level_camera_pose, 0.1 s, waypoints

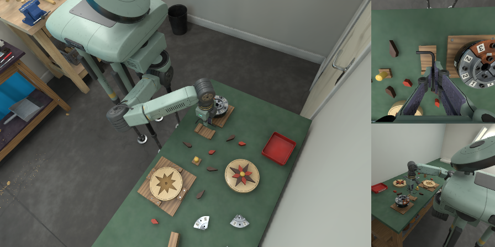R 4 908 500, 1 100 -1, 56 0 83, 4. Base. Camera 996, -9 87 48, 99 11 0
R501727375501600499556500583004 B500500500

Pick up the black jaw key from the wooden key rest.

R501721376500600497564502577000
